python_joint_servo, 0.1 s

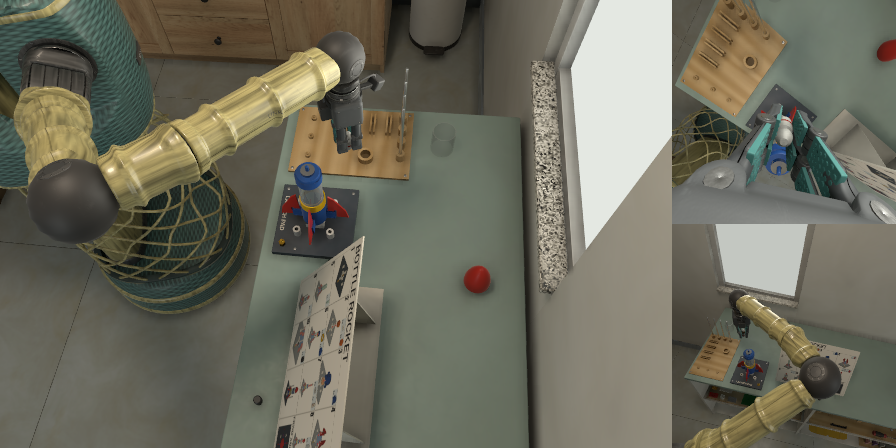R joints 150 57 33 111 -65 -79 31, 654 -397 274, 2 0 -100, 9 -100 0, 17. Torso joints 595. Base. Camera 577 -1101 1236, 2 47 -88, 99 -16 -6
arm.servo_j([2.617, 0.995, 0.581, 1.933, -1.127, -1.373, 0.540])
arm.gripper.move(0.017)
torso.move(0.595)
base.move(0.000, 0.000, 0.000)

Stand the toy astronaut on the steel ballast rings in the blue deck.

arm.servo_j([2.739, 1.051, 0.523, 1.996, -1.116, -1.437, 0.849])
arm.gripper.move(0.011)
